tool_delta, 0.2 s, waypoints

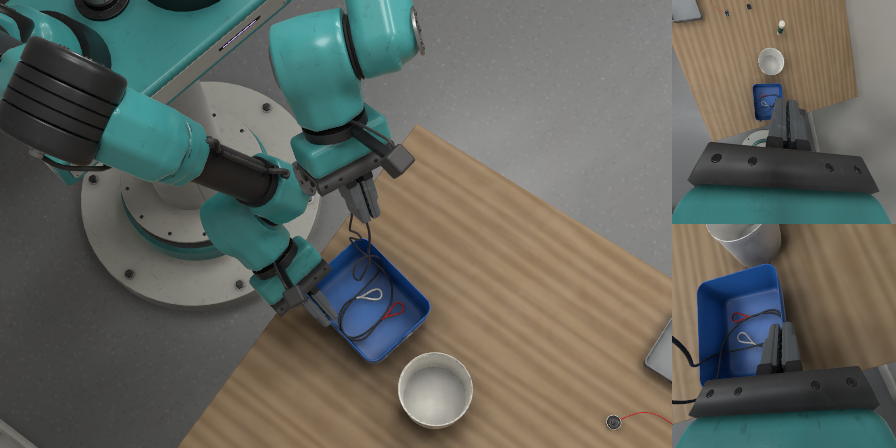R -108 1501 412, 55 66 -51, -74 9 -67, 2. L -40 1152 438, 23 81 -54, -85 -10 -51, 2. Camera 2354, -6 94 34, 100 6 0

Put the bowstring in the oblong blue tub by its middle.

R500500500500500500498 L491498513500499500501
